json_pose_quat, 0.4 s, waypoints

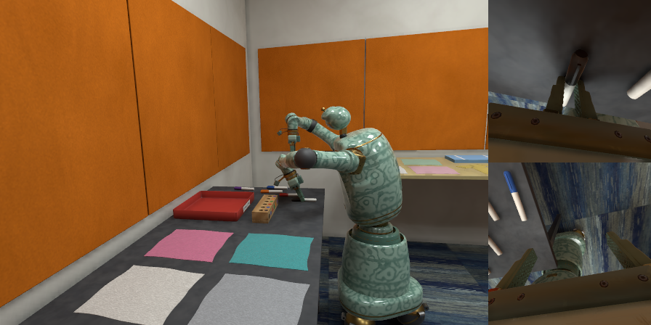R 465 -168 193, 0 0 -100, 0 -100 0, 110. L 390 206 17, -42 -1 -91, 3 -100 0, 16. Base. Camera 297 1824 493, 23 -96 -17, -97 -23 -5
{"right": {"position": [0.465, -0.168, 0.193], "rotation": [0.000, 1.000, 0.000, -0.001], "gripper": 0.110}, "left": {"position": [0.390, 0.206, 0.017], "rotation": [0.005, 0.976, 0.013, -0.217], "gripper": 0.016}, "base": [0.000, 0.000, 0.000]}

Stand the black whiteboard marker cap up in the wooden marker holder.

{"left": {"position": [0.391, 0.207, 0.024], "rotation": [0.003, 0.976, 0.011, -0.217], "gripper": 0.000}}
